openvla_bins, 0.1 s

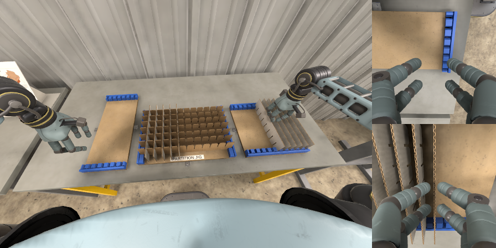R 423 -37 613, 0 54 84, -100 7 -4, 9, tips 18 -13 131, 19 12 131, -19 12 131, -19 -12 131. L -375 62 450, 0 54 84, 9 84 -54, 34, tips 19 25 131, 19 -25 131, -19 -25 131, -19 25 131. Base. Head -4 57. Camera 593, 0 -54 -84

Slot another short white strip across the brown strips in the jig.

128 130 131 128 128 128 20 128 128 128 128 128 128 128 128 128 128 128 128 128 128 128 128 128 128 78 128 128 128 128 128 128 128 128 128 128 128 128 128 128 128 128 128
